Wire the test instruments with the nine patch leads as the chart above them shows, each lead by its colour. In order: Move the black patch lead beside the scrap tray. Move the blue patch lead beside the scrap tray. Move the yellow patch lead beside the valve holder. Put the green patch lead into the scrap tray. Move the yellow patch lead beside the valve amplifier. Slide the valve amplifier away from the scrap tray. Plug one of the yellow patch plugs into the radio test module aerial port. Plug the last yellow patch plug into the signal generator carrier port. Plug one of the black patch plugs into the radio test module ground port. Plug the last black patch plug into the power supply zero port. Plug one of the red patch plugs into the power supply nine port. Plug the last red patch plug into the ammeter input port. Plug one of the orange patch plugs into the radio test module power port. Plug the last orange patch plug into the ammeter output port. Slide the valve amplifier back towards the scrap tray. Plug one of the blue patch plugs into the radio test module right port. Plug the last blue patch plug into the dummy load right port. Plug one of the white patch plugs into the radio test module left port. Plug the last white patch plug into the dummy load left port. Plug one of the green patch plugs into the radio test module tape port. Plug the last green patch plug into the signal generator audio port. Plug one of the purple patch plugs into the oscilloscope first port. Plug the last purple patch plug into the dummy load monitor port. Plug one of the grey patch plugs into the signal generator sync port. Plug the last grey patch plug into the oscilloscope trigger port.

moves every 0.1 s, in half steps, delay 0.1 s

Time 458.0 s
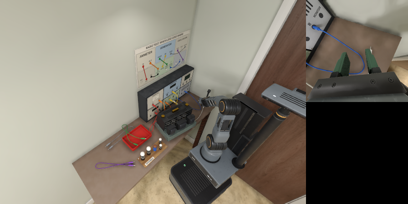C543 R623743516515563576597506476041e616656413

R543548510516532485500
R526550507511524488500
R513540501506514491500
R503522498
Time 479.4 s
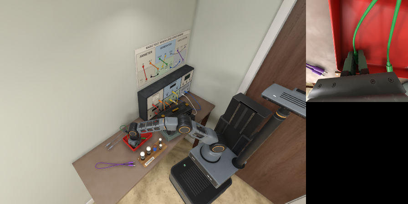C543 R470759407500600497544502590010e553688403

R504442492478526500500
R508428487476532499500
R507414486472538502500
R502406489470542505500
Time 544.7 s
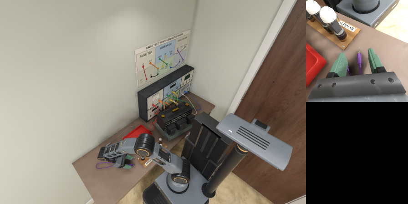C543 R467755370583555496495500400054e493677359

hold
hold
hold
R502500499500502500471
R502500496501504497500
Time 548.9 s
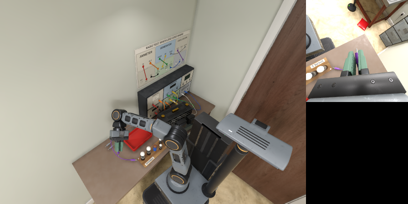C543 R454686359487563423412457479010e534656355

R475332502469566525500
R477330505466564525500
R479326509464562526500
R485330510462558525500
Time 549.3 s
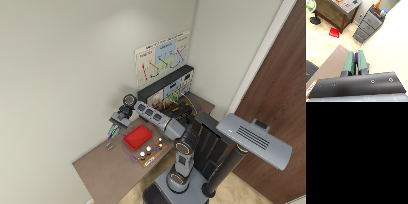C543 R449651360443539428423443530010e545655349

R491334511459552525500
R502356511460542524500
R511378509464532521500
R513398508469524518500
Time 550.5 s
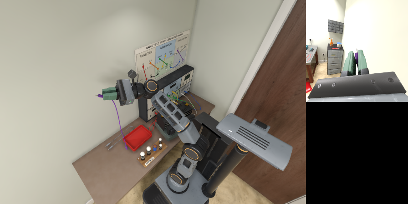C543 R453596365410483461470460587010e552655344

hold
hold
hold
hold
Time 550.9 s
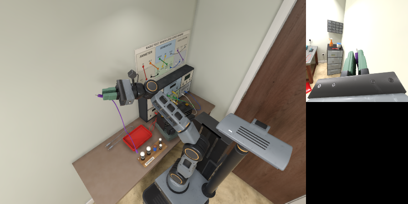C543 R453596365410483461470460587010e553655344

hold
hold
hold
hold
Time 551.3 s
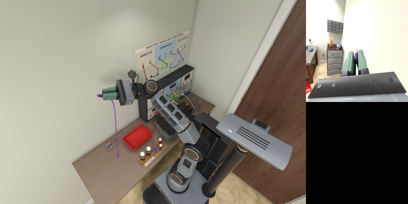C543 R453596365410483461470460587010e553655344

hold
hold
hold
hold
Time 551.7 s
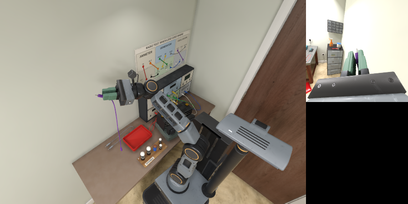C543 R453596365410483461470460587010e553655344

hold
hold
hold
hold
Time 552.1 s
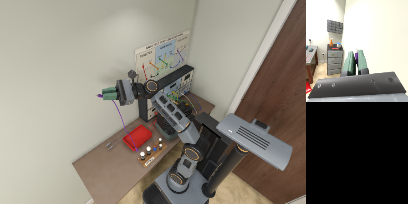C543 R453596365410483461470460587010e553655344

hold
hold
hold
hold
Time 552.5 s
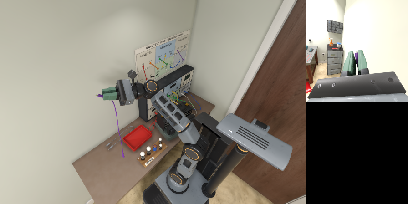C543 R453596365410483461470460587010e553655344

hold
hold
hold
hold
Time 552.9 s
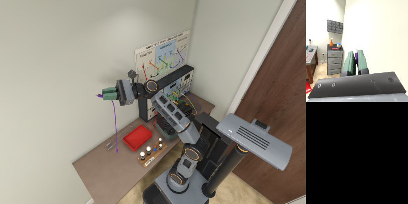C543 R453596365410483461470460587010e553655344

hold
hold
hold
hold
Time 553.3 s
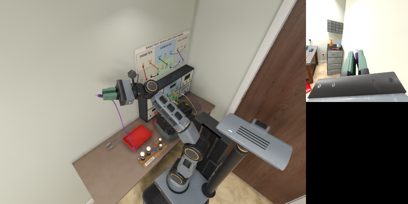C543 R453596365410483461470460587010e553655344

hold
hold
hold
hold
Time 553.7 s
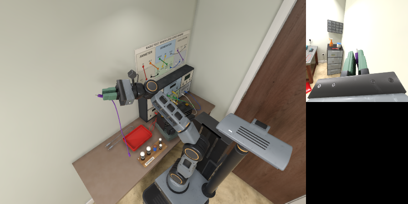C543 R453596365410483461470460587010e553655344

hold
hold
hold
hold
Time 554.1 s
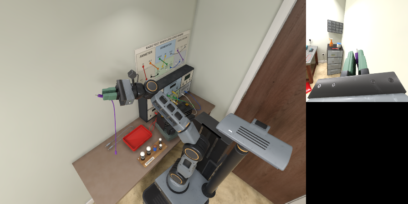C543 R453596365410483461470460587010e553655344

hold
hold
hold
hold
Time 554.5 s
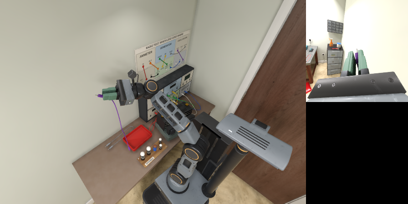C543 R453596365410483461470460587010e553655344

hold
hold
hold
hold
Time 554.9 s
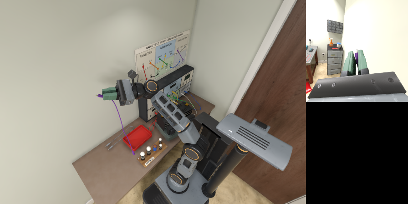C543 R453596365410483461470460587010e553655344

hold
hold
hold
hold
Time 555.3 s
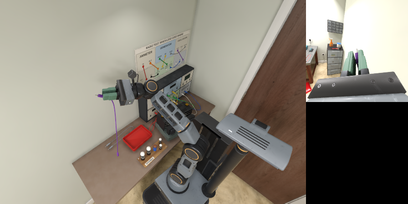C543 R453596365410483461470460587010e553655344

hold
hold
hold
hold
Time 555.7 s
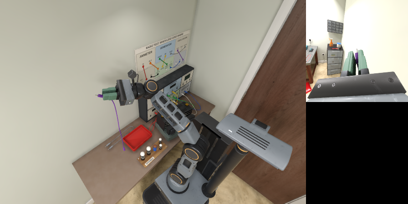C543 R453596365410483461470460587010e553655344

hold
hold
hold
hold
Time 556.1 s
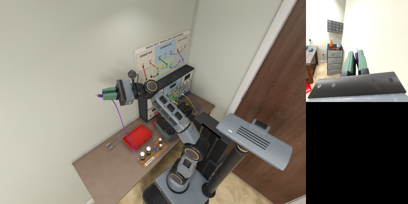C543 R453596365410483461470460587010e553655344

hold
hold
hold
hold
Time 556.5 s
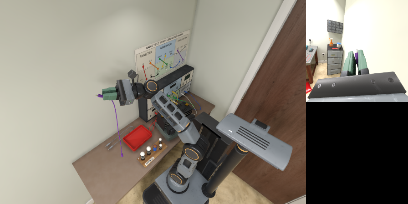C543 R453596365410483461470460587010e553655344

hold
hold
hold
hold
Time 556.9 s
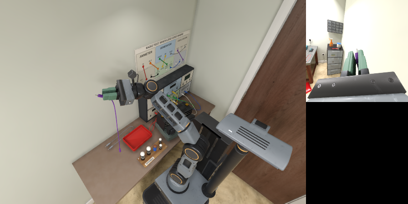C543 R453596365410483461470460587010e553655344

hold
hold
hold
hold
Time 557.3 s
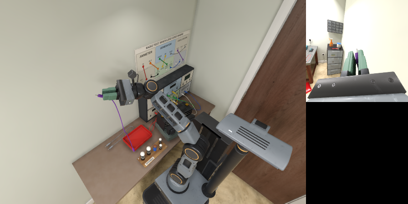C543 R453596365410483461470460587010e553655344

hold
hold
hold
hold
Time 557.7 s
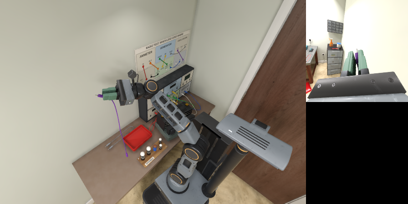C543 R453596365410483461470460587010e553655344

hold
hold
hold
hold
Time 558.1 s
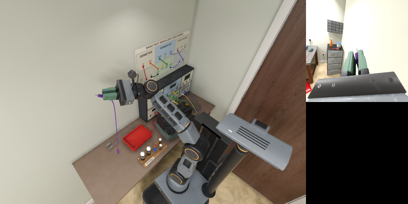C543 R453596365410483461470460587010e553655344

hold
hold
hold
hold
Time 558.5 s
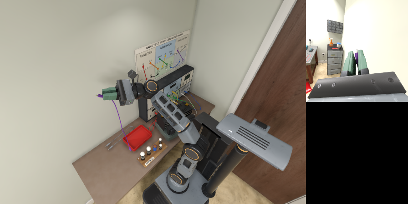C543 R453596365410483461470460587010e553655344

hold
R502490506499504498500
R503478515498508497500
R505468523497514495500
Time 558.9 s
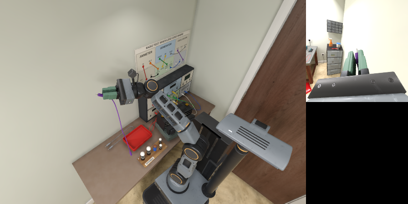C543 R453595366409484462471461587010e552655344

R509464528495518496500
R514466532495522496500
R516468539497526495500
R519470550497530495500
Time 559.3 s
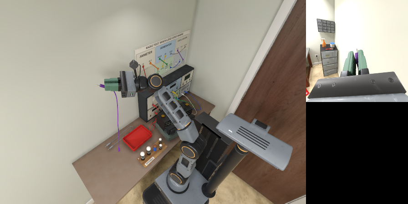C543 R456587373403487478484465592010e549655346

R525470560497532495500
R536464577494538499500
R551458588494544502500
R575454596493550504500
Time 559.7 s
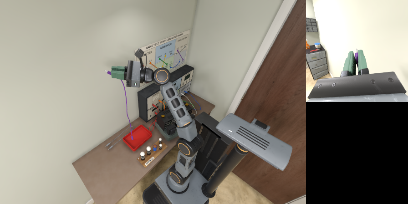C543 R462581386401488501504468595010e546655349

R598456601493554507500
R615466602493556507500
R622476597494556506500
R614482590496556505500
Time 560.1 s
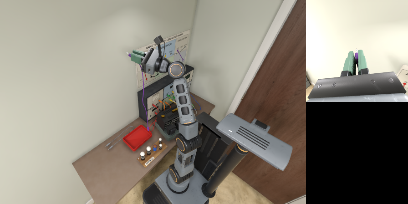C543 R486572409411485543545474585010e545655352

R601486584499554506500
R582488585500554507500
R569488584502552511500
R561488589505550511500
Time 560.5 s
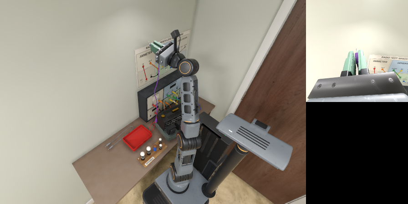C543 R503570424431482570572477566010e545655353

R559490590508544509500
R557492582509538506500
R553496570506530506500
R552500557505526504500
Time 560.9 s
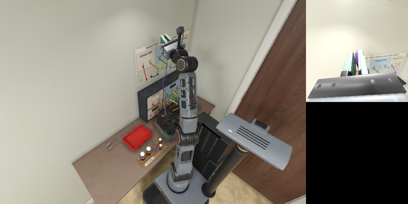C543 R517568443457474587590479538010e544656362

R553502551507522503500
R549500545508520502500
R544500541508518502500
R532500534507514503500
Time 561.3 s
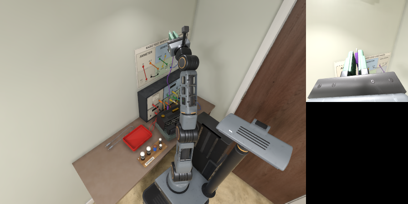C543 R528568453471469591595479524010e545657365

R522498522506510501500
hold
R502500503
R500500500501500502500
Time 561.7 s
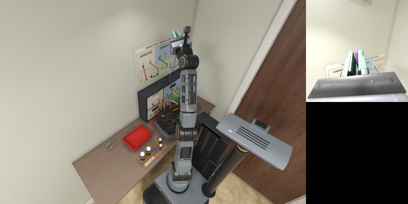C543 R531568456475467591596479519010e546657367

hold
hold
hold
hold
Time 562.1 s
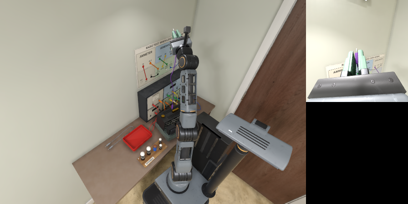C543 R531568456475466591596479519010e546657366

hold
hold
hold
hold
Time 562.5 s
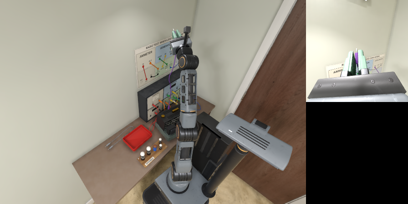C543 R531568456475466591596479519010e546657366

hold
hold
hold
hold
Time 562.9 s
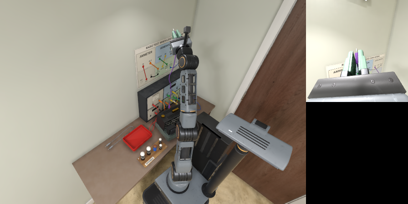C543 R531568456475466591596479519010e546657366

hold
hold
hold
hold
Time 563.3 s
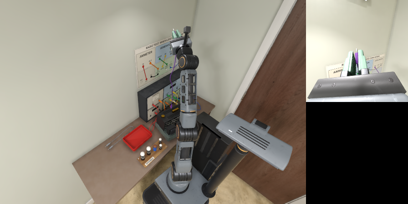C543 R531568456475466591596479519010e546657366

hold
hold
hold
hold
